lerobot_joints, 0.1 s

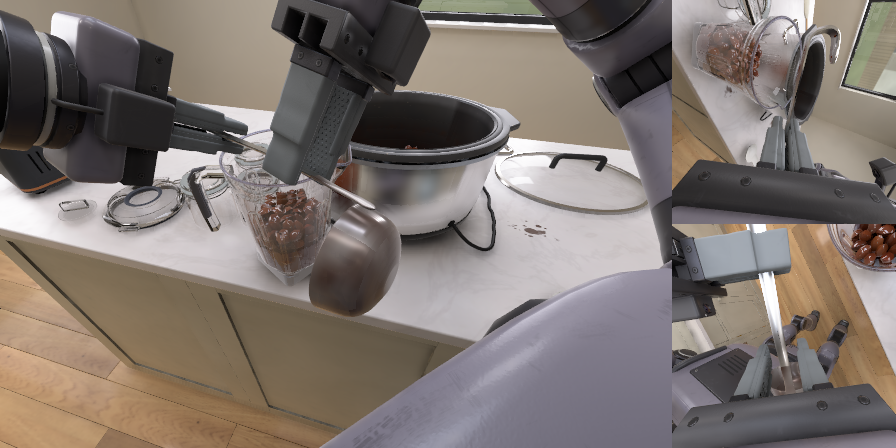R joints 108 49 -69 113 -50 88 52, 322 -121 318, -8 50 -86, 38 -78 -49, 34. L joints 150 13 -130 110 14 7 39, 418 -85 311, 34 -78 -52, 21 -48 85, 7. Torso joints 422. Camera 131 -42 439, 65 -37 -67, -50 -87 0
{"right_j1.pos": 108.5, "right_j2.pos": 48.8, "right_j3.pos": -68.6, "right_j4.pos": 112.8, "right_j5.pos": -49.6, "right_j6.pos": 88.4, "right_j7.pos": 52.1, "right_grip.pos": 36, "left_j1.pos": 150.3, "left_j2.pos": 12.6, "left_j3.pos": -130.2, "left_j4.pos": 109.9, "left_j5.pos": 14.3, "left_j6.pos": 7.2, "left_j7.pos": 38.8, "left_grip.pos": 8, "t1.pos": 421.5}

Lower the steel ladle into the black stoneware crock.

{"right_j1.pos": 106.7, "right_j2.pos": 48.5, "right_j3.pos": -69.6, "right_j4.pos": 115.8, "right_j5.pos": -52.1, "right_j6.pos": 85.0, "right_j7.pos": 53.4, "right_grip.pos": 36, "left_j1.pos": 150.2, "left_j2.pos": 12.8, "left_j3.pos": -130.2, "left_j4.pos": 109.8, "left_j5.pos": 14.3, "left_j6.pos": 7.4, "left_j7.pos": 38.8, "left_grip.pos": 0, "t1.pos": 421.6}
